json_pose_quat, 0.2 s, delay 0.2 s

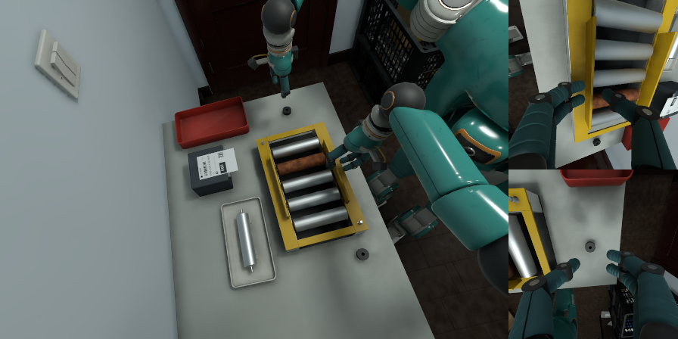R 347 -431 937, -3 -6 -100, -32 -94 7, 38, tips 0 -28 146, 12 27 147, -12 27 147. L 359 -145 905, 34 -12 -93, 88 -30 36, 24, tips 0 21 145, 12 -20 146, -12 -20 146. Base. Camera 634 30 1547, -12 -41 -90, -84 52 -13
{"right": {"position": [0.347, -0.431, 0.937], "rotation": [0.034, 0.986, -0.164, -0.010], "gripper": 0.038, "thumb": [0.000, -0.028, 0.146], "index": [0.012, 0.027, 0.147], "middle": [-0.012, 0.027, 0.147]}, "left": {"position": [0.359, -0.145, 0.905], "rotation": [0.148, 0.800, 0.571, 0.106], "gripper": 0.024, "thumb": [0.000, 0.021, 0.145], "index": [0.012, -0.020, 0.146], "middle": [-0.012, -0.020, 0.146]}, "base": [0.000, 0.000, 0.000]}

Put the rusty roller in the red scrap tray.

{"right": {"thumb": [0.000, -0.028, 0.145], "index": [0.012, 0.028, 0.146]}, "left": {"position": [0.360, -0.147, 0.877], "rotation": [0.149, 0.800, 0.571, 0.107], "gripper": 0.022, "thumb": [0.000, 0.020, 0.146], "index": [0.012, -0.019, 0.147], "middle": [-0.012, -0.019, 0.147]}}
